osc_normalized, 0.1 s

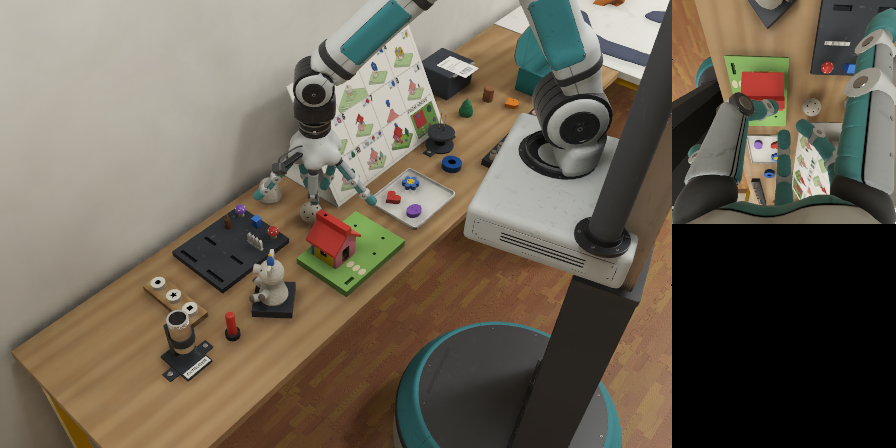R 469 208 181, 1 0 -100, 40 -92 1, 32, tips 0 -24 147, 109 -35 133, 14 20 147, -14 20 147, -111 -37 130. Base. Camera -31 1097 1083, 33 -64 -70, -89 -46 0

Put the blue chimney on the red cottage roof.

[0.109, -0.002, -0.065, 0.009, 0.000, -0.195, 0.59, 0.000, 0.000, 0.000, 0.000, 0.000, 0.000, 0.000, 0.000, 0.000, 0.000, 0.000, 0.000, 0.000, 0.000, 0.000, 0.000, 0.000, 0.000]
